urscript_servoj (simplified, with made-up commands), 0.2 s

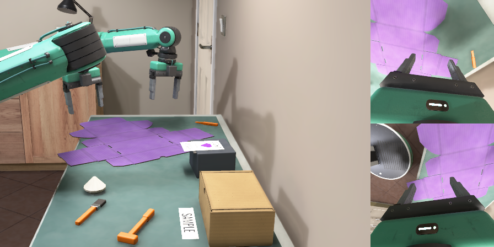R joints 114 14 -96 106 106 -83 164, 472 48 144, 10 3 -99, 95 30 10, 91. L joints 101 14 -92 48 101 -101 -38, 756 136 145, -9 -2 -100, 95 29 -9, 87. Torso joints 468. Base. Camera 359 -1394 518, 29 91 -29, 96 -29 2
right: servoj([1.9830, 0.2419, -1.6669, 1.8584, 1.8550, -1.4411, 2.8564])
right: rq_move(44)
left: servoj([1.7635, 0.2508, -1.6042, 0.8399, 1.7706, -1.7643, -0.6684])
left: rq_move(54)
set_torso([0.468])
set_base([0.000, 0.000, 0.0000])

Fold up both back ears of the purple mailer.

right: servoj([1.9528, 0.2370, -1.6877, 1.8738, 1.8264, -1.4170, 2.8731])
right: rq_move(112)
left: servoj([1.7350, 0.2575, -1.6064, 0.8577, 1.7532, -1.7424, -0.6699])
left: rq_move(122)
set_base([0.000, 0.000, -0.0002])
